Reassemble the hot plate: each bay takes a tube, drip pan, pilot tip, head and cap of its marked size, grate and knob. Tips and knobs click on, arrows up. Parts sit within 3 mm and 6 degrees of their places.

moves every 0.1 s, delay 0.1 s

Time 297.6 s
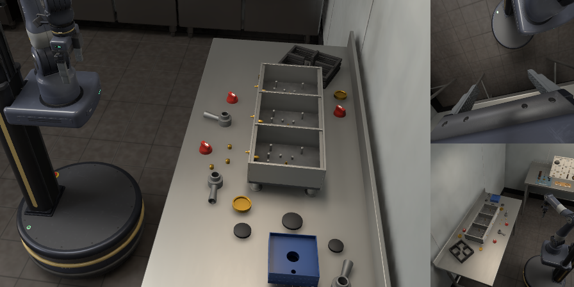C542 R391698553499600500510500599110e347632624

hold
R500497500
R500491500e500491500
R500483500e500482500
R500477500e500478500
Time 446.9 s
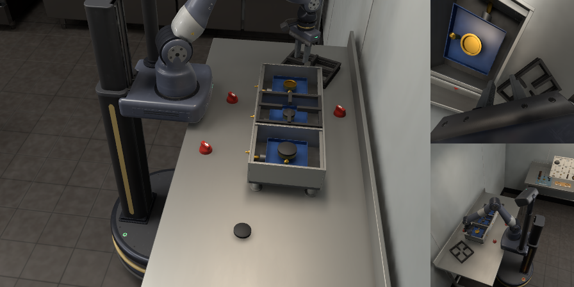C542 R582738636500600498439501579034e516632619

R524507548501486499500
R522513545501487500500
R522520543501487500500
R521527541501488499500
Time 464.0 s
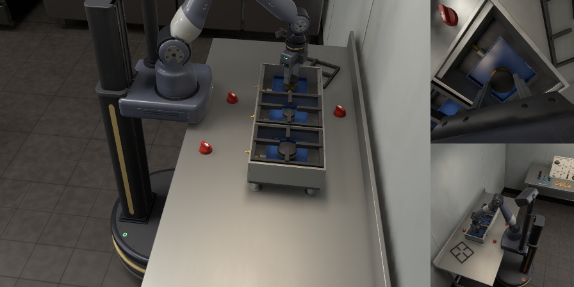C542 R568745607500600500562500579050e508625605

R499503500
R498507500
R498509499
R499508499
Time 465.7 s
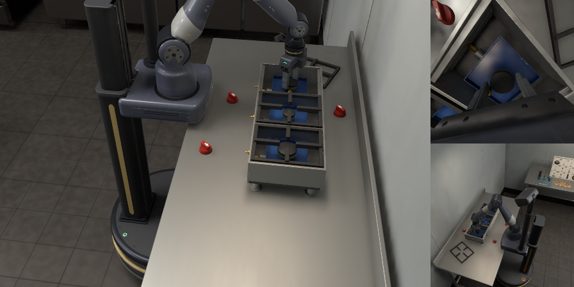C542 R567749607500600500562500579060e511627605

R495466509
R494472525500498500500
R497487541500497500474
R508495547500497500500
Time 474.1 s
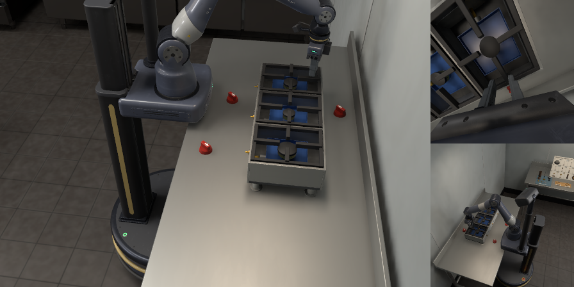C542 R591735601500600499547501588030e519632602

R544520485500529500500
R540528486500526499500
R532536489500521499500
R525541492500517499500
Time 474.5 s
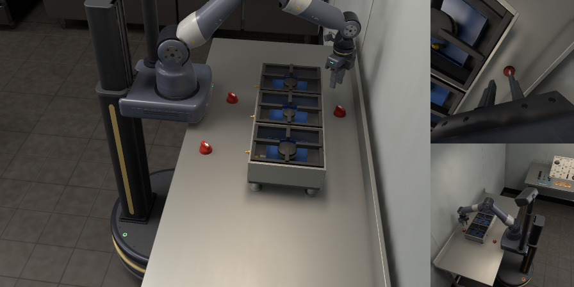C542 R607745595499600500575501566030e531644600

R516540494499511499500
R508535497499506499500
R503519499
R500506499
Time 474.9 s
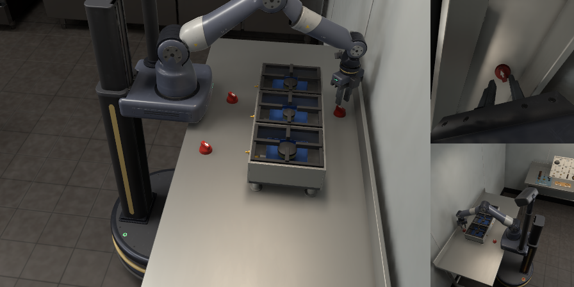C542 R614762593500600499584501554030e542658599

hold
hold
R498508500501499500500
R498516500
R499520500500498500500
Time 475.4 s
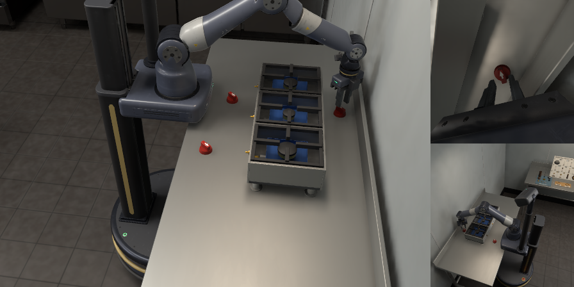C542 R614765593500600500584500555030e543660598

R500518501
R499511501500499500500
hold
hold
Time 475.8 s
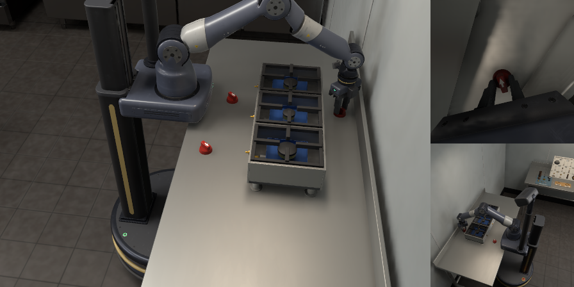C542 R614771594500600499583501556030e545663598

R499499499500500500470
hold
hold
hold
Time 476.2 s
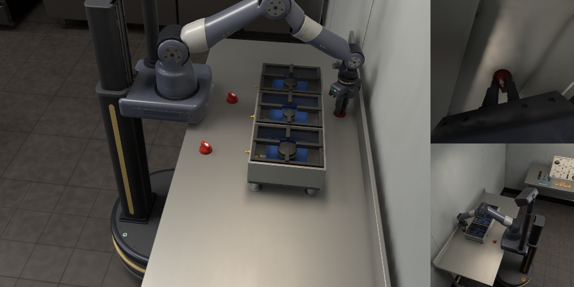C542 R614771594500600499583501556013e545663598

hold
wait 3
R499480500
R499461500
R497449499
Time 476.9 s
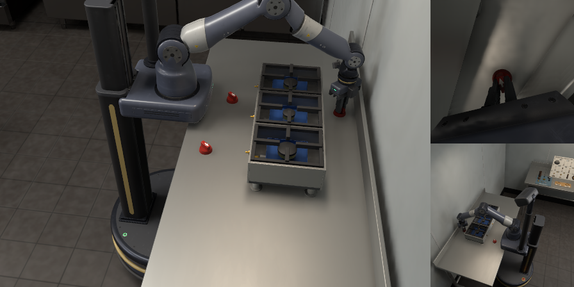C542 R614765594500600499583500556012e542659598

R496448497501500501500
R493448494502501502500
R487451490503502502500
R478457483506504504500
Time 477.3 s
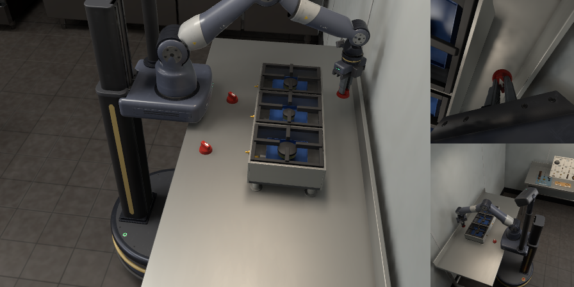C542 R613746592499600501583501556012e537650598

R471466477508506506500
R465478471509507507500
R460490469511507508500
R457496469512508508500
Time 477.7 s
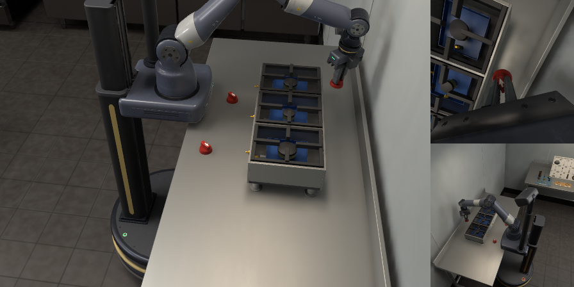C542 R598731581491599514588502547012e526640588

R456498471513509507500
R456498474513509506500
R455497476514510506500
R454497478515511505500
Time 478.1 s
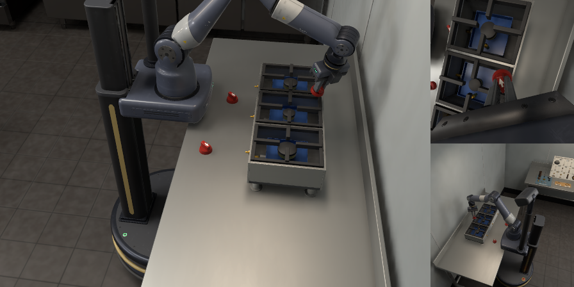C542 R579730569485592535594502535012e518636577

R454497479516512503500
R453497480516514502500
R454497482517515501500
R454497484518516500500
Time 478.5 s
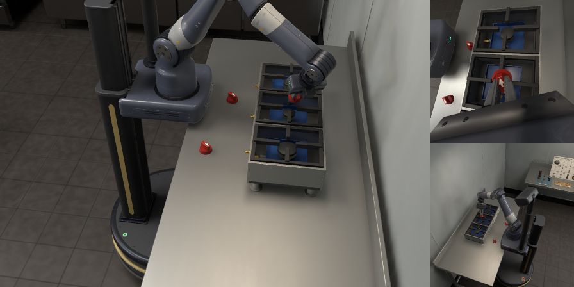C542 R559729560491580560599500516012e508633566

R454497484518518498500
R455498485519521496500
R457499486520523495500
R459501485519526493500
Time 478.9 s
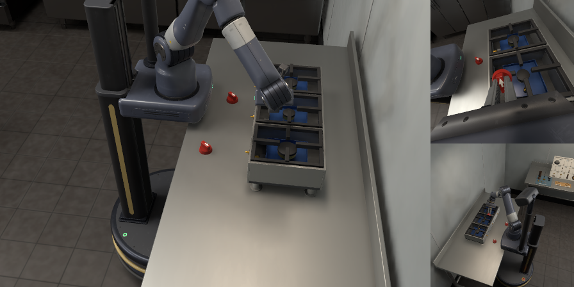C542 R539728554516559579599495485012e494633555

R463503485518528491500
R468507484516529490500
R471510483514531490500
R474514481512532490500
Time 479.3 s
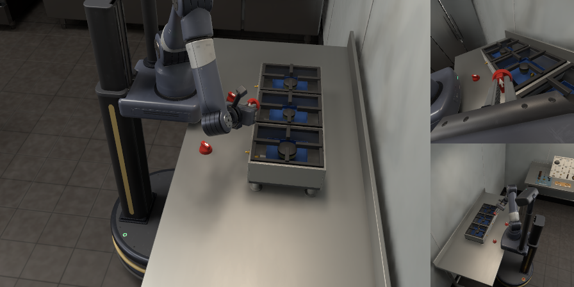C542 R523730547558532575581491442012e477638541

R476517480510532490500
R478522479508533491500
R479526478507533492500
R478531478506533493500
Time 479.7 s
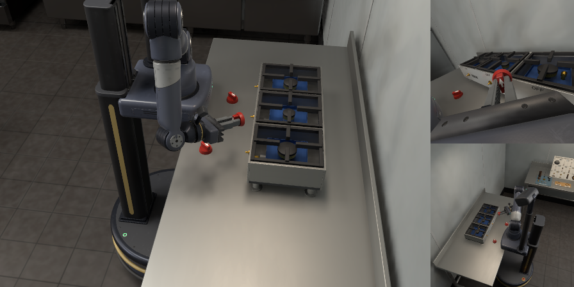C542 R513739538591511540541493409012e459651529

R477535477505534494500
R480533480504530495500
R483528484504525496500
R491516492502514498500
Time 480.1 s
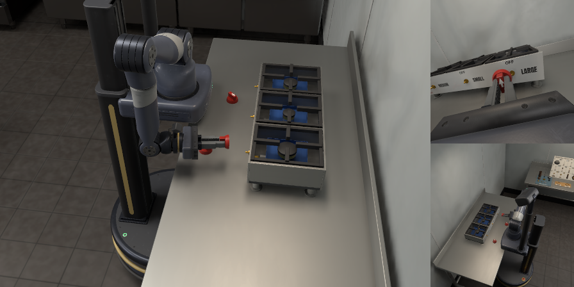C542 R504753528600500494494499400012e441671521

R497505498
R501500500
hold
hold
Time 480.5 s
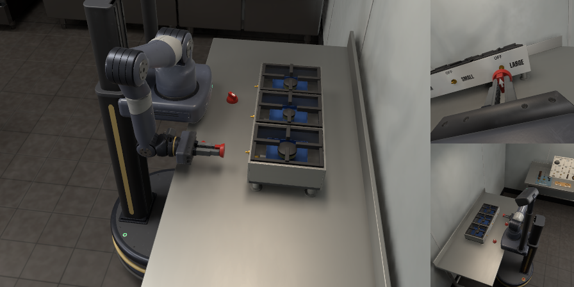C542 R502756527599500486486500401012e440673520

hold
R501499501
R502499502
R502499502
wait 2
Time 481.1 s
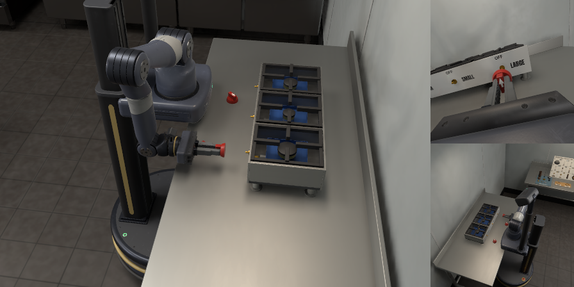C542 R502755527599500486486500401012e441673520

R518500498
R535500496500500501500
R536500496
R527499497500501501500
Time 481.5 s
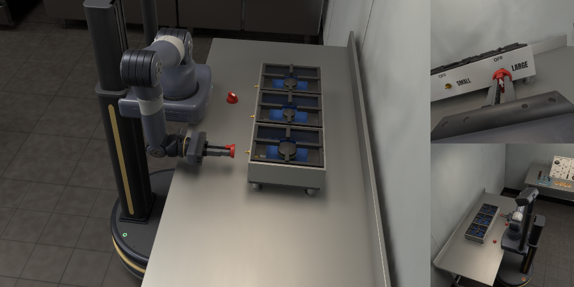C542 R512756526599500487487500401012e450672518

R520499498
R515499498
R513500498
R513500499
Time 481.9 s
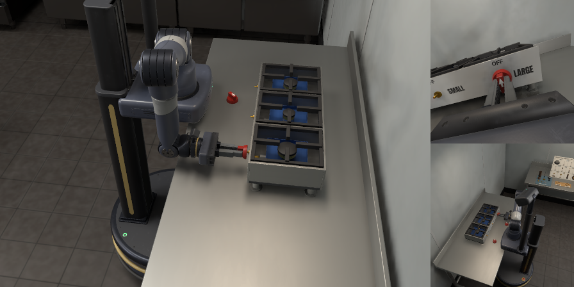C542 R521755524599501486486500401012e463671517

R514500499
R518500498
R518500498
hold
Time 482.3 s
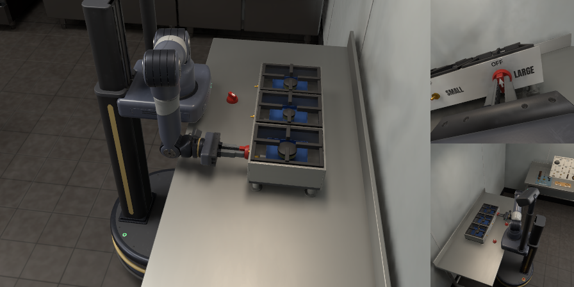C542 R521755524599501485485500401012e465672517

hold
R508500499
R500499500
R499499501
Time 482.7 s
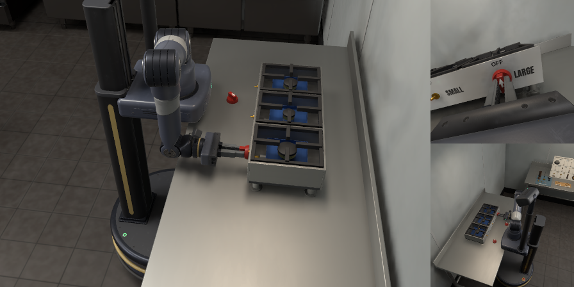C542 R521755524599501485485500401012e464672517

hold
hold
hold
hold
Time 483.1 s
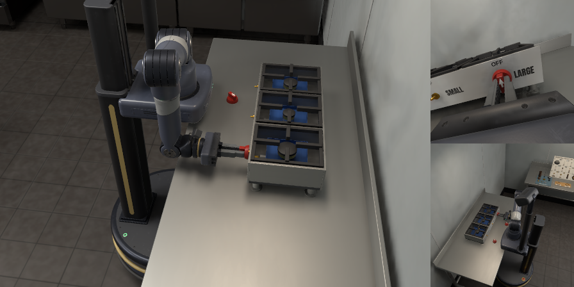C542 R521755524599501485485500401012e464672517

hold
hold
R500499501500500500512
hold
hold
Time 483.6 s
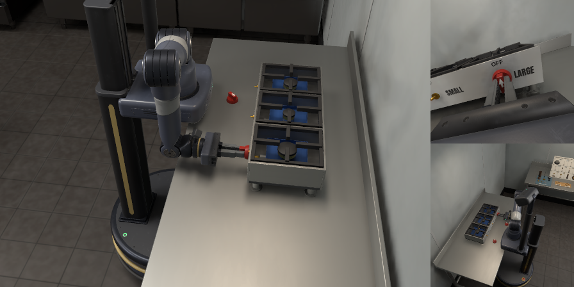C542 R521755524599501485485500401014e464672517

hold
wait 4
R499501500
hold
hold
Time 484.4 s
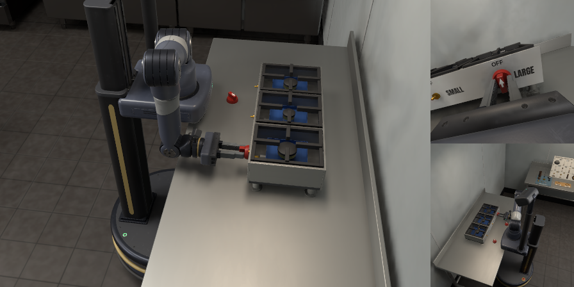C542 R521755524599501485485500401024e463672517

hold
R482498506499498500500
R469494514496495501500
R485484527488487503500
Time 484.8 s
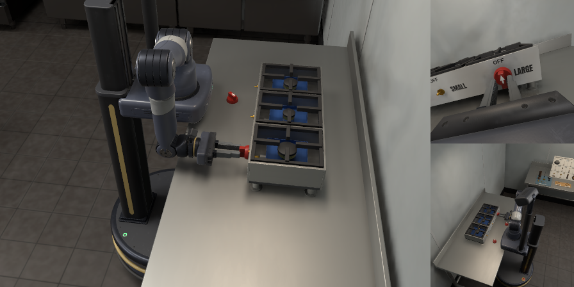C542 R516755526599501487487498401024e459672517

R510476539480478505500
R522474545476474505500
R523476546475473503500
R519480545476473502500
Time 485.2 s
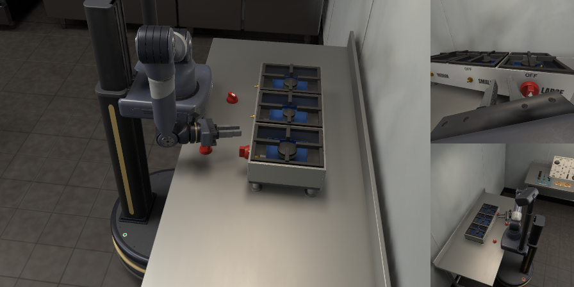C542 R519745543598508518520469407024e460658524

R514485544476473501500
R509489543476472499500
R506491543476472497500
R502494540477472495500
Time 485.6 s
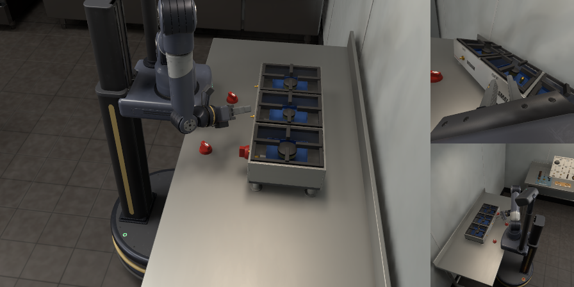C542 R525739564580524555555437446024e477641539

R499496538478472494500
R496498536478472493500
R493499534479472492500
R491500531480471491500
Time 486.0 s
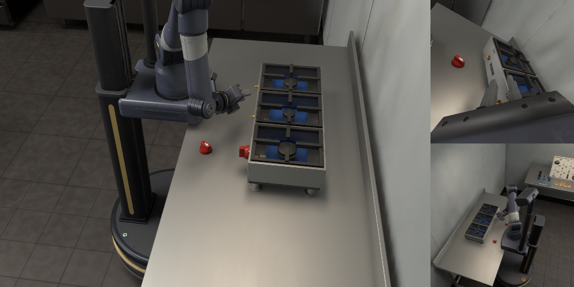C542 R524738580555539574560420497024e485632552

R489500528481471490500
R487501525482471489500
R487503521483471488500
R486503519484470488500
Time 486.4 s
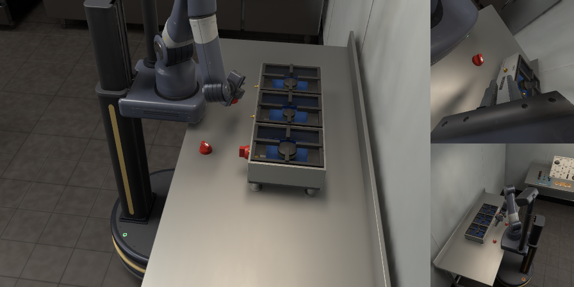C542 R519738590532552580541417537024e488627561

R486503517484469487500
R486504514485469487500
R486504511487469487500
R487504508488469487500
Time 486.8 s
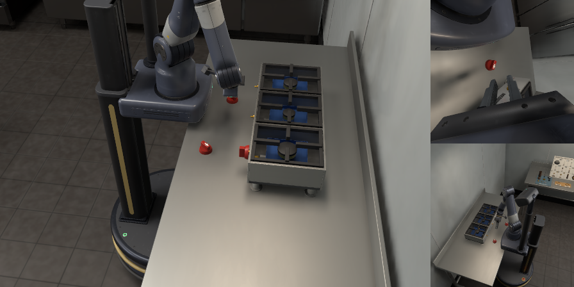C542 R513740597506566574500425567024e489622574

R488504507488468486500
R489504505489469486500
R490504503490469486500
R492504501490468486500
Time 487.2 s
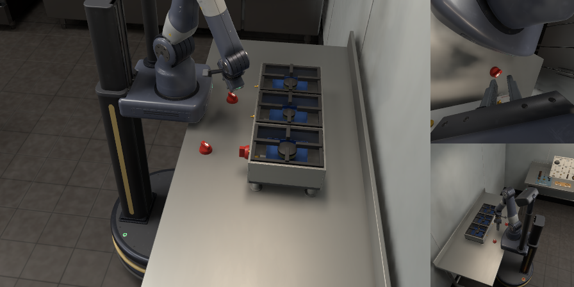C542 R508742599487581558446445564024e486618586

R494503500491468487500
R495503500491467487500
R497503499492467487500
R499502498492467487500
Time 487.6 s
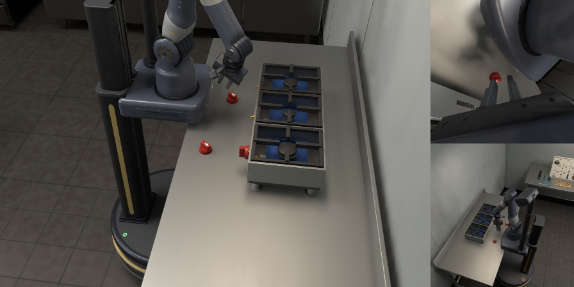C542 R506744599480591538412467534024e481616594

R500502498493467488500
R501502499493467488500
R503501499493467488500
R504500500493467488500
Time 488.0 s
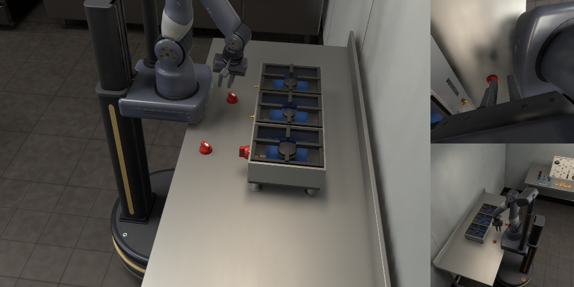C542 R507744599484597517402486487024e475614599

R506501500494467488500
R508505501494466489500
R508510501494468490500
R506519501496477492500
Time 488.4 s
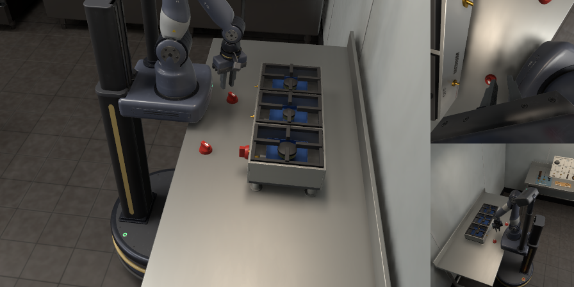C542 R510746599494600504416497445024e471614601

R503526501497486495500
R501518500499494498500
hold
hold
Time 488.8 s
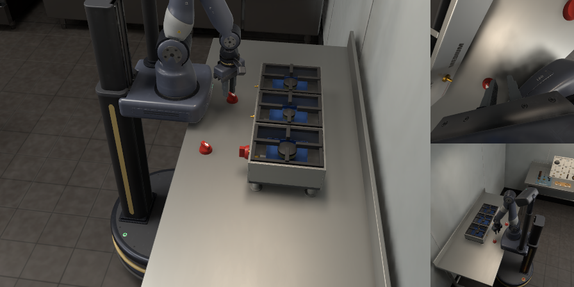C542 R511754600500600500428500430024e482616601

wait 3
R500500499
hold
R500500499
hold
hold
B499500500
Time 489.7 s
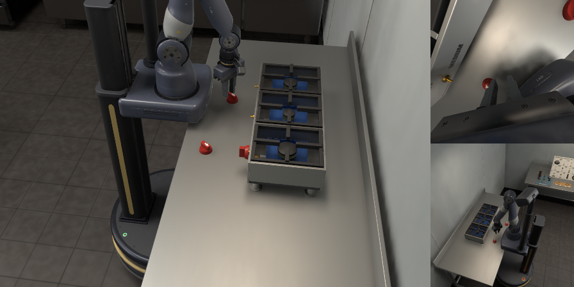C542 R511754599500600500428500431024e482616601

B490500500
B475500500
B461499500
B453499500
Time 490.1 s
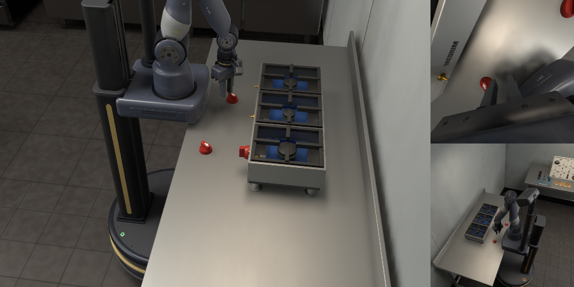C542 R504754600499600500428500431024e473616603

B454499500
B462500500
B477500500
B494498500
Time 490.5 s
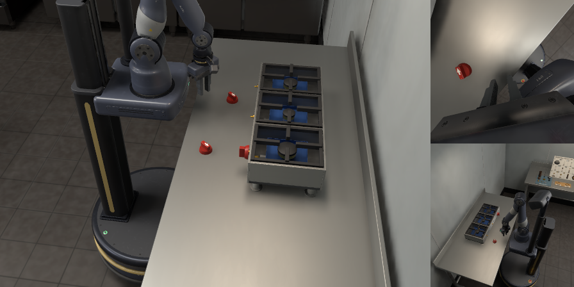C542 R485754603500600500428500431024e457616605

B501492500
B502484500
B500475500
B499466500
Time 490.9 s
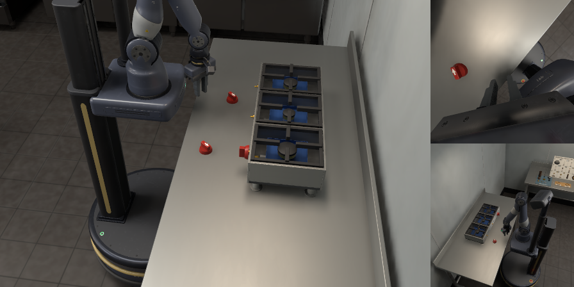C542 R485754598500600500428500431024e456616598

B499458500
B500451500
B500445500
B500441500
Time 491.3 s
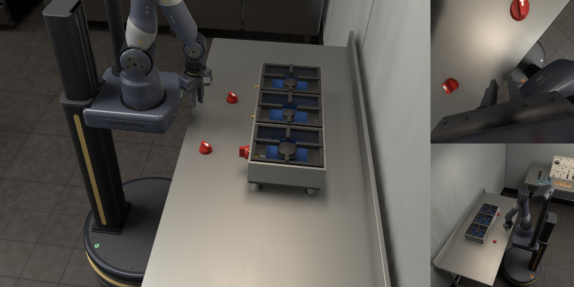C542 R482754582500600500428500431024e454616584

B500437500
B500434499
B500433499
B500431500
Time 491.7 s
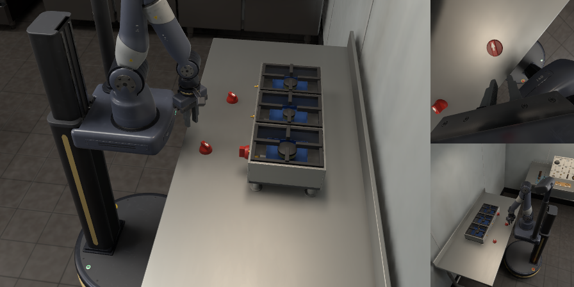C542 R477754551500600500428500431024e448616549

B500433500
B500435500
B500437500
B500442500
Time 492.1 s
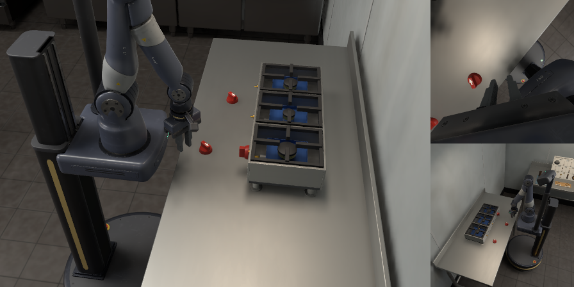C542 R473754521500600500428500431024e444616520

B500448500
B500453500
B500461499
B500469499
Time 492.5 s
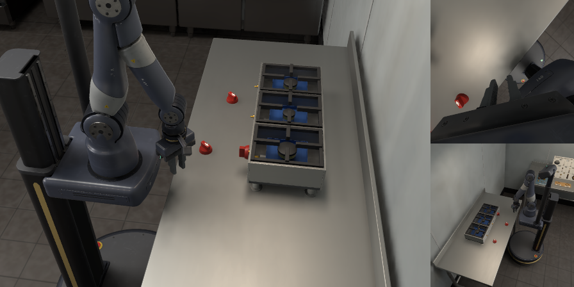C542 R469754499500600500428500431024e441616499

B500478500
B500487500
B500495500
hold
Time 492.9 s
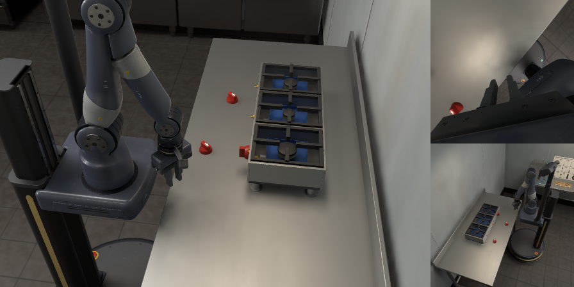C542 R468754490500600500428500431024e440616492

hold
hold
hold
R507501516500500500506
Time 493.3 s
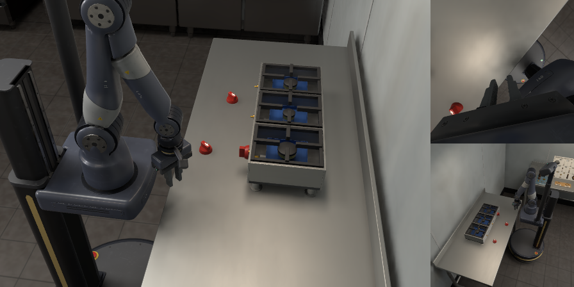C542 R468754491500600500428500431024e440616493

R514501534
R517502543
R518502546
R519502548
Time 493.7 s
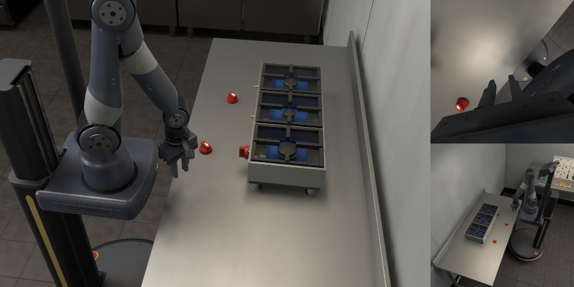C542 R474755505500600499428499431030e446617501

R518502548
R519502548
R519502548
R519502547
